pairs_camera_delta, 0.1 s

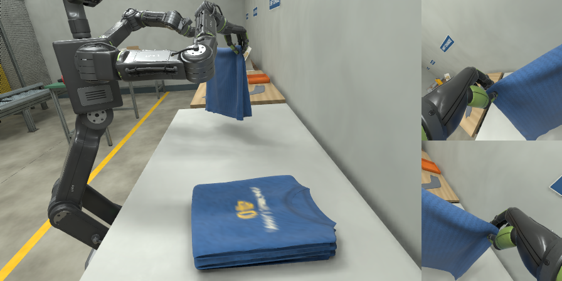R 117 -382 1037, 31 73 61, 78 -57 28, 3, tips 14 42 122, 22 61 126, 4 60 127, -13 52 122, -27 53 109. L -10 -450 1221, 40 78 48, -74 59 -34, 1, tips 19 -44 122, 22 -61 126, 5 -58 125, -12 -53 121, -28 -55 109. Base. Camera 503, -8 -91 -41

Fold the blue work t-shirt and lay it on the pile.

R: position x=-4 y=-3 z=+1 rotation rx=+0.5 ry=+3.1 rz=+0.3 grip=-3 thumb thumb_x=+5 thumb_y=+27 thumb_z=-13 index index_x=-2 index_y=-21 index_z=-8 middle middle_x=+0 middle_y=-13 middle_z=-6 ring ring_x=+0 ring_y=-1 ring_z=+0 little little_x=+0 little_y=+0 little_z=+0 | L: position x=+6 y=-5 z=+6 rotation rx=+0.5 ry=+3.1 rz=+0.3 grip=-1 thumb thumb_x=+1 thumb_y=-24 thumb_z=-13 index index_x=-2 index_y=+20 index_z=-8 middle middle_x=+0 middle_y=+9 middle_z=-4 ring ring_x=+0 ring_y=+0 ring_z=+0 little little_x=+0 little_y=+0 little_z=+0 | base forward=+0 left=+0 turn_left=+0.0
